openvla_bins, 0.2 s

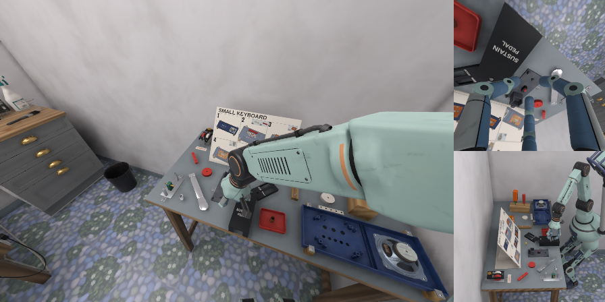R 14 171 559, -14 59 80, -96 -27 3, 38, tips 0 -27 147, 24 14 147, -24 14 147. Base. Camera 617, 0 -75 -66

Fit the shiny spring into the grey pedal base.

91 123 134 132 121 126 69 128 128 128 128 128 128 128 128 128 128 128 128
